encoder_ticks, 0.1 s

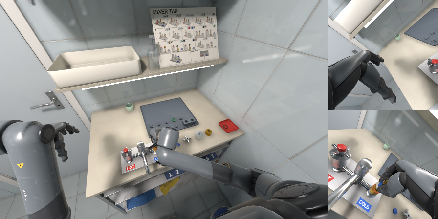R joints 13 36 -49 123 3 -76 55, 482 -68 110, 4 3 -100, 99 15 4, 8, tips 17 33 124, 25 59 124, 6 58 124, -14 43 56. L joints 11 8 2 138 7 -112 7, 467 267 272, 0 0 -100, -100 0 0, 96, tips 17 13 122, 29 -106 123, 6 -107 125, -18 -107 121. Torso joints 760. Base. Camera 130 -22 681, 71 -19 -68, -26 -96 0
2199,2453,1488,3452,2078,1180,2669,8,17,33,124,25,59,124,6,58,124,-14,43,56,2170,2137,2067,3623,2123,778,2130,96,17,13,122,29,-106,123,6,-107,125,-18,-107,121,760,0,0,2048

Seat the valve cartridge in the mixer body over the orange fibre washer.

2197,2454,1487,3445,2076,1187,2670,0,20,52,117,24,48,121,6,49,120,-13,42,57,2171,2137,2067,3621,2124,778,2131,96,17,13,122,29,-106,123,6,-107,125,-18,-107,121,760,0,0,2048
